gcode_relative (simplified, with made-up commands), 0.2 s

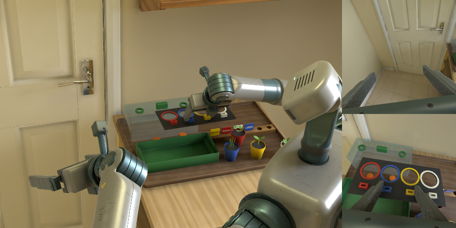R 592 -392 160, 47 -37 -80, -59 -80 2, 82. L 483 345 442, 82 -18 -54, -25 -97 -6, 128. Base. Camera -250 1006 1248, 47 -69 -56, -81 -59 5

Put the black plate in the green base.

T1 G91 G1 X1.2 Y43.6 Z-5.9 A0.3 B0.6 C-0.4 S76.9
